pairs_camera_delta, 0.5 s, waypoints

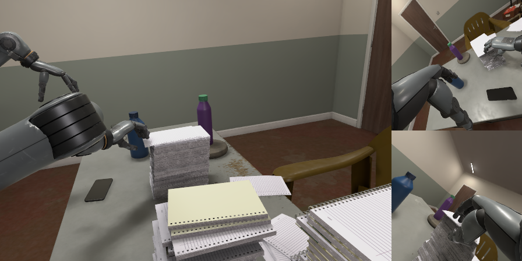R -208 38 956, 46 49 74, 41 -86 31, 32, tips 17 23 124, 26 71 124, 6 71 124, -15 71 121. L -506 -129 992, 8 94 33, -86 23 -45, 96, tips 17 13 122, 29 -106 123, 6 -107 125, -18 -107 121. Camera 1300, -8 -94 -33

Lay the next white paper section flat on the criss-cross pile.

R: position x=+23 y=-5 z=+7 grip=-4 thumb thumb_x=+0 thumb_y=+5 thumb_z=+0 index index_x=+0 index_y=-2 index_z=+0 middle middle_x=+0 middle_y=-3 middle_z=+0 ring ring_x=+0 ring_y=-3 ring_z=+0 | L: position x=+0 y=+0 z=+0
